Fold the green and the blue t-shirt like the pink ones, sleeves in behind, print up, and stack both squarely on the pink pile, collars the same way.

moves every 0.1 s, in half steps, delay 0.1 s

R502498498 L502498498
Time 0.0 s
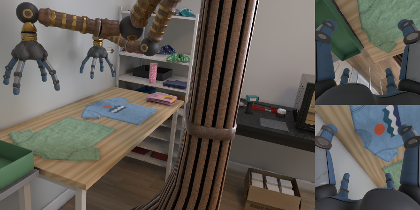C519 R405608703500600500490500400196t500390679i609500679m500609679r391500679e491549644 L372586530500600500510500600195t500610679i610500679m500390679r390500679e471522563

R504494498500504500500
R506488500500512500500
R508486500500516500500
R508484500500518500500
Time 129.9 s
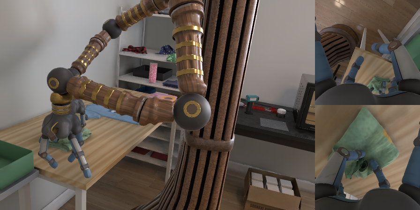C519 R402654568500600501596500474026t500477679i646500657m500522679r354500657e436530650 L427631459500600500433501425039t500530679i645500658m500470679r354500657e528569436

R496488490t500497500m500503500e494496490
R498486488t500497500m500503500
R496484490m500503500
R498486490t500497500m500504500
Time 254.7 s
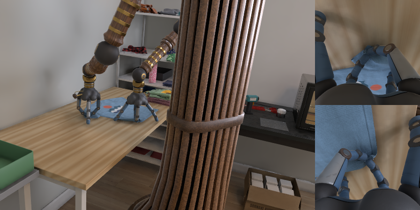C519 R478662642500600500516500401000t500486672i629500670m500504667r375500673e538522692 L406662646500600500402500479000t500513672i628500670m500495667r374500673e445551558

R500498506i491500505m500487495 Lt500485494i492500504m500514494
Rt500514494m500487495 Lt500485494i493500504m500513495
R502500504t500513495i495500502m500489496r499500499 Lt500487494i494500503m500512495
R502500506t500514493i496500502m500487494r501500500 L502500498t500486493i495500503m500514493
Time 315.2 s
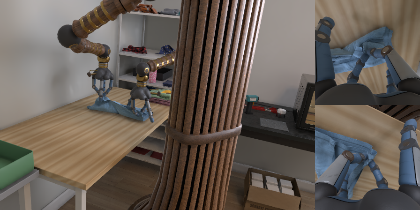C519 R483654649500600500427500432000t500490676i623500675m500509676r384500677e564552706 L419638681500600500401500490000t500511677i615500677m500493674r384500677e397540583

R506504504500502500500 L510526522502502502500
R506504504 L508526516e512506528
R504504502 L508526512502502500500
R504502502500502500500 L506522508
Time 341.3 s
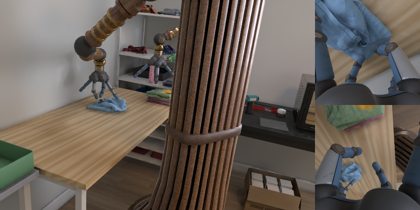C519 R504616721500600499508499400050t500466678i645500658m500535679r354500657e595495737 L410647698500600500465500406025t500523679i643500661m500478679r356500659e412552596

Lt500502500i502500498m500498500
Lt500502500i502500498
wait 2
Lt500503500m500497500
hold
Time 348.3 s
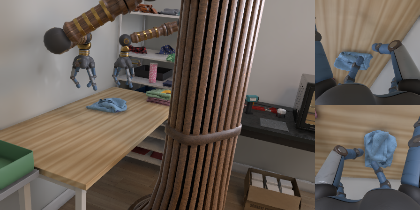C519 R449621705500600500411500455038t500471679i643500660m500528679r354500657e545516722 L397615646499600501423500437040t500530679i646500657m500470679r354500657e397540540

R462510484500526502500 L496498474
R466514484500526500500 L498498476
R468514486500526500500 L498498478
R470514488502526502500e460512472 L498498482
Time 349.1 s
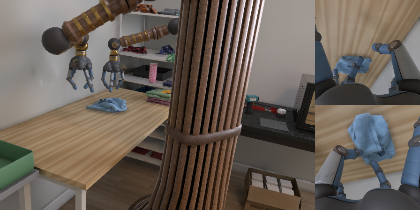C519 R432629699500600500400500497038t500471679i643500660m500528679r354500657e529522710 L395615637499600500423500437040t500530679i646500657m500470679r354500657e399540532

R482520494502522500500
R484520492500522500500
R486520494500520502500
R486520496500520502500
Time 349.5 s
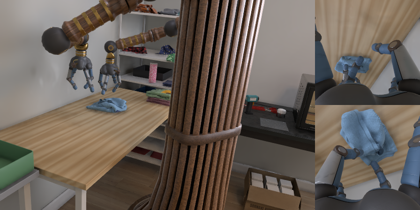C519 R427634697501600500401501514038t500471679i643500660m500528679r354500657e524525705 L395615637499600500423500437040t500530679i646500657m500470679r354500657e398540532

R488520498500518502500
R490518496502518502500
R490516498502516500500
R492514496500514500500
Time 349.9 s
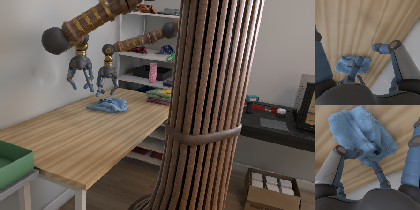C519 R424638697500600500404500529038t500471679i643500660m500528679r354500657e521528700 L395615637499600500423500437040t500530679i646500657m500470679r354500657e398540532

R498508498
hold
hold
hold
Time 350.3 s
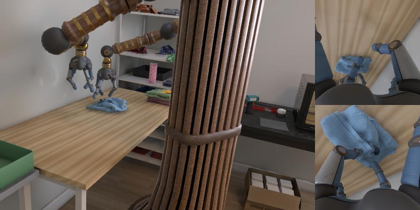C519 R422641696501600500406501535038t500471679i643500660m500528679r354500657e519529697 L395615637499600500423500437040t500530679i646500657m500470679r354500657e398540533

hold
hold
R504496500 L504498500
hold
hold
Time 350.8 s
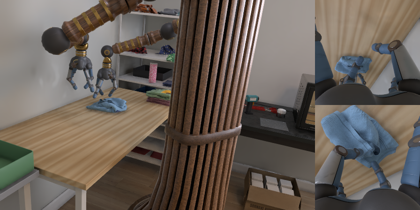C519 R422641697500600500406500535038t500471679i643500660m500528679r354500657e519529697 L395615637499600500423500437040t500530679i646500657m500470679r354500657e399540533

hold
R504504500
R504510498
R504514498
R502516498
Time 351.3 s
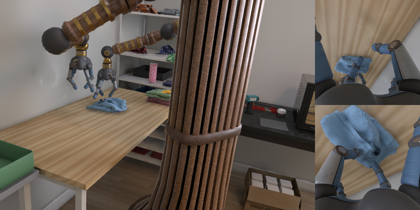C519 R422642697500600500406500535038t500471679i643500660m500528679r354500657e519530697 L395615637499600500423500437040t500530679i646500657m500470679r354500657e398540533

R504518500e486504482
R504518498
R504518498
R504518498
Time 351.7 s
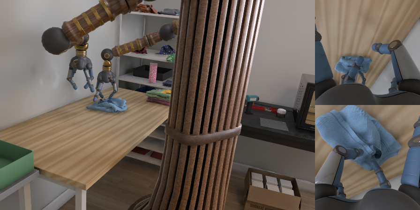C519 R422646697500600500406500535038t500471679i643500660m500528679r354500657e517531694 L395615637499600500423500437040t500530679i646500657m500470679r354500657e398540533

R504518500
R504518498
R504514496
R504510498
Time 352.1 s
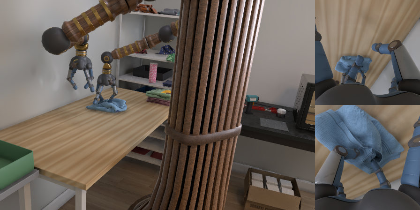C519 R423651697501600500406501535038t500471679i643500660m500528679r354500657e516533691 L395615637499600500423500437040t500530679i646500657m500470679r354500657e398540533

hold
R504500498
R504498498t500502500i503500497m500498500
Rt500504499i502500498m500494498r502500501
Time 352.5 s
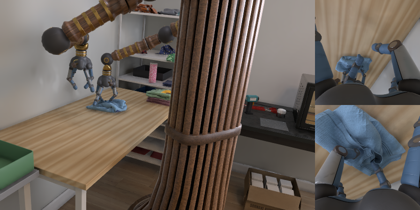C519 R423653696500600500406500535038t500471679i643500660m500528679r354500657e516534690 L395615637499600500423500437040t500530679i646500657m500470679r354500657e398540533

Rt500508497i499500501m500488495r507500506
Rt500509496i495500504m500486494r508500506
Rt500508496i493500506m500488494r508500506
Rt500507497i492500506m500490495r508500506
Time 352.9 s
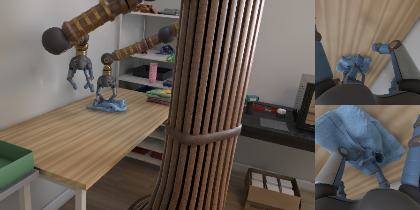C519 R423653696500600500406500535021t500478676i641500662m500519675r359500662e516534690 L395615637499600500423500437040t500530679i646500657m500470679r354500657e398540533

Rt500507497i492500506m500491495r508500505
Rt500509496i493500505m500489494r508500505
Rt500510495m500487493r508500505
Rt500509495i498500501m500487492r508500505
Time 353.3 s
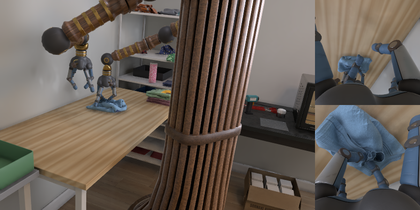C519 R423653696500600500406500535002t500487673i631500670m500508670r370500669e516534690 L395615637499600500423500437040t500530679i646500657m500470679r354500657e398540533

Rt500510494i499500501m500486491r507500504
Rt500512493i498500501m500485490r508500504
Ri497500502m500485490r507500504
Rt500513493i498500501m500484490r506500503
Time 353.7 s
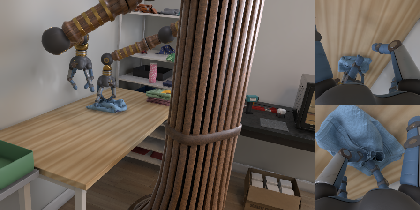C519 R423653696500600500406500535000t500487673i629500671m500507670r377500673e516534690 L395615637499600500423500437040t500530679i646500657m500470679r354500657e398540533

Ri498500501r505500503
Rt500513492m500483489
Rt500514491i497500501m500482488
Ri497500501
Ri496500502
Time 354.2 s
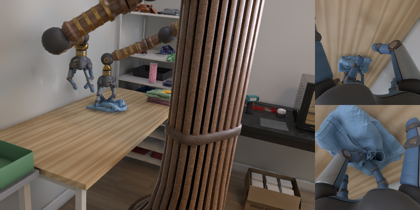C519 R423653696500600500406500535000t500487674i624500673m500507672r384500677e516534690 L395615637499600500423500437040t500530679i646500657m500470679r354500657e398540533

Ri495500502
Ri495500502
Ri496500502
Ri496500501
hold
Ri498500501
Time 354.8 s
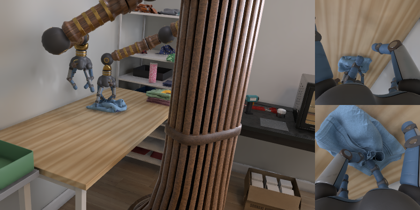C519 R423653696500600500406500535000t500487675i615500677m500507672r385500677e516534690 L395615637499600500423500437040t500530679i646500657m500470679r354500657e398540533

hold
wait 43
R504490500500496500500
R506482500500488500500
R506476500500484502500
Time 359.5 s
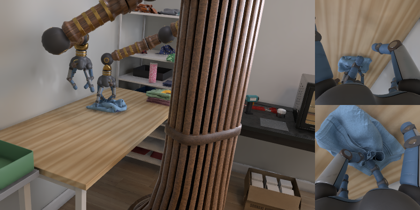C519 R423652696500600500406500533000t500487675i616500677m500507672r385500677e516534690 L395615637499600500423500437040t500530679i646500657m500470679r354500657e398540533

R506476500500484502500
R508474500500482500500
R508474500500480500500e498484512
R510474500500478500500
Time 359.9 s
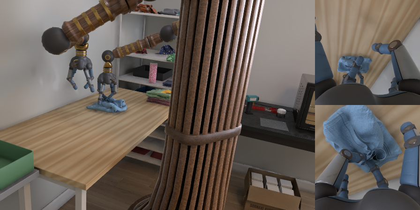C519 R424647697500600500402500521000t500487675i616500677m500507672r385500677e519532695 L395615637499600500423500437040t500530679i646500657m500470679r354500657e398540533

R512472502500478500500
R518474502500478500500
R520474502500478500500
R522474504500476500500
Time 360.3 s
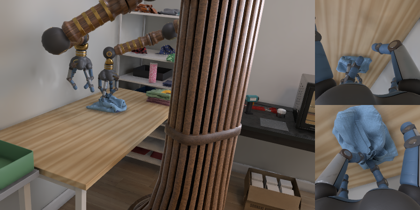C519 R426642697499600500400499504000t500487675i616500677m500507672r385500677e522529700 L395615637499600500423500437040t500530679i646500657m500470679r354500657e399540533

R526476506500476498500
R528478506500476498500
R530480508498476500500e518484524
R532482508498476500500e522486524
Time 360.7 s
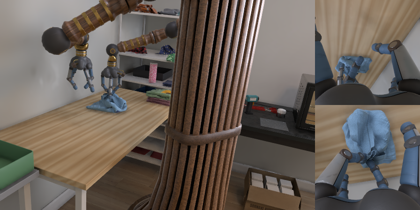C519 R431637698500600501401500485000t500487675i616500677m499507672r385500677e527526706 L395615637499600500423500437040t500530679i646500657m500470679r354500657e399540533

R534482508500476500500e524490522
R534486508500476500500
R534488510500476500500
R534492508500476498500
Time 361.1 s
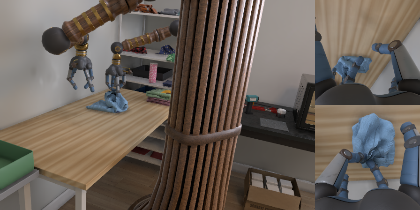C519 R436634700499600500405500469000t500487675i616500677m499507672r385500677e534523713 L395615637499600500423500437040t500530679i646500657m500470679r354500657e399540533

R532492508500476498500
R530494508500478500500
R530496508500478500500
R532496508498478500500
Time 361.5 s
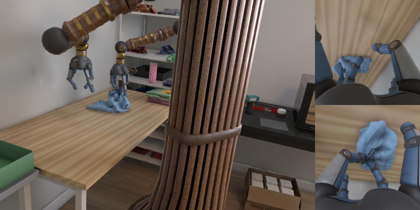C519 R444632703499600501413500450000t500487675i616500677m499507672r385500677e540522717 L395615637499600500423500437040t500530679i646500657m500470679r354500657e399540533

R530496508498480500500e514490512
R526498506500482498500
R524498506500484498500
R522498506500484500500
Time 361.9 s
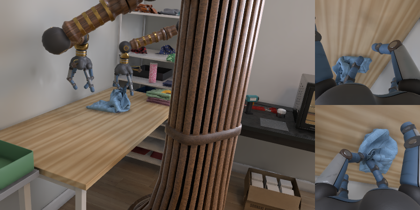C519 R450632704500600500422500437000t500487675i616500677m499507672r385500677e545520720 L395615637499600500423500437040t500530679i646500657m500470679r354500657e399540533

R520498506500486500500
R514500502
R506498500500498500500
hold
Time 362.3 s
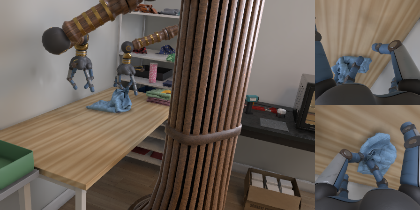C519 R453632706500600500428500430000t500487675i616500677m499507672r385500677e548519722 L395615637499600500423500437040t500530679i646500657m500470679r354500657e399540533

R502498500
hold
hold
hold
R508496492 L510498496t500501500m500499500
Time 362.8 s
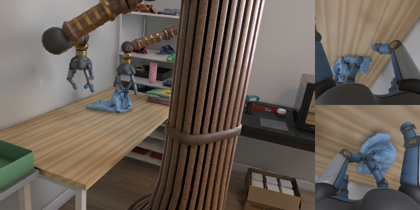C519 R453632706500600500429500430000t500487675i616500677m499507672r385500677e548519722 L395615637499600500423500437040t500530679i646500657m500470679r354500657e399540533

R514492484 L518500494500498500500
R518490482 L524500492500496500500
R518490482 L526500492
R518490478 L526502492500498500500
